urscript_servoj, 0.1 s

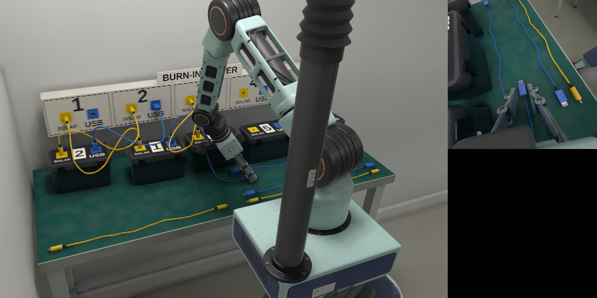R joints -18 50 -8 109 -40 40 143, 463 -63 25, -6 -53 -84, -99 11 0, 27. Torso joints 340. Camera -530 473 795, 78 -35 -52, -39 -92 4
servoj([-0.3086, 0.8676, -0.1452, 1.8963, -0.6938, 0.7001, 2.4903])
rq_move(205)
set_torso([0.340])

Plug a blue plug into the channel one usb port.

servoj([-0.3083, 0.8747, -0.1471, 1.8947, -0.6953, 0.6932, 2.4914])
